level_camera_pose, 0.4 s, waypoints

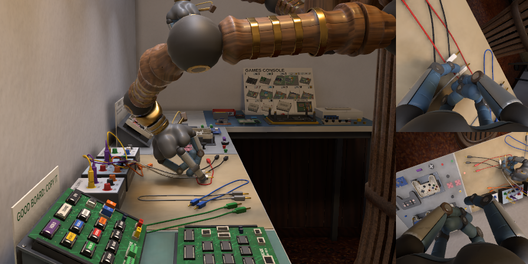R -42 15 1672, 7 99 -12, -87 0 -49, 0, tips 0 20 150, 20 0 179, 0 -24 107, -19 0 179. L 4 363 1293, 59 79 16, 76 -62 20, 0, tips 0 -20 148, 21 1 179, 0 24 107, -20 0 179. Base. Camera 383, 0 18 98, 100 0 0
R489504668507599488413500451000t500500500i500500500m500500500r500500500 L501591573559579516576438520000t500500500i500500500m500500500r500500500 B500500500

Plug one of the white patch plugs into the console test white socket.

Rt500506492m500499506 L501591571568573505573432505000t500494495i497497498m500501506
